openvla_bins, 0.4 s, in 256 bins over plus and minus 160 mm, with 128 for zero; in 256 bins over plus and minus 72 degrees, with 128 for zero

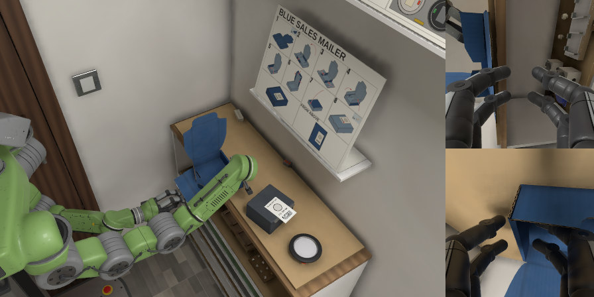R 49 87 1493, -5 11 99, -89 45 -10, 34, tips 19 -25 147, 18 25 147, -18 25 147, -18 -25 146. L -160 198 1502, 87 -24 43, -11 75 65, 25, tips 19 22 146, 18 -19 145, -18 -19 146, -18 19 145. Base. Camera 2050, 0 -69 -73

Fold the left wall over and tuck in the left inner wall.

128 128 128 128 128 128 108 128 128 128 128 128 128 128 128 128 128 128 128 138 97 109 132 130 127 62 128 128 128 128 128 128 128 128 128 128 128 128 128 128 128
